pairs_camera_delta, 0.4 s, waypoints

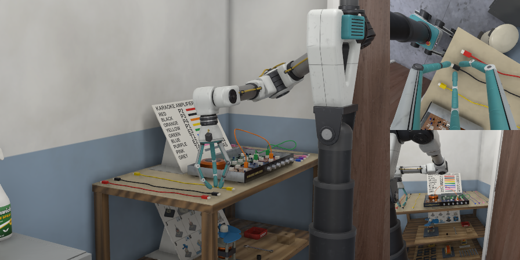R 68 184 1932, 10 99 8, -82 4 58, 25, tips 0 -19 199, 16 10 199, -16 9 199. Base. Camera 1345, 0 -99 -15

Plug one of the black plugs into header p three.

position x=-4 y=+20 z=+15 rotation rx=-0.2 ry=-2.8 rz=-1.7 grip=+1 thumb thumb_x=+0 thumb_y=+0 thumb_z=+1 index index_x=+0 index_y=+0 index_z=+1 middle middle_x=+0 middle_y=+0 middle_z=+1 | base forward=+0 left=+0 turn_left=+0.0
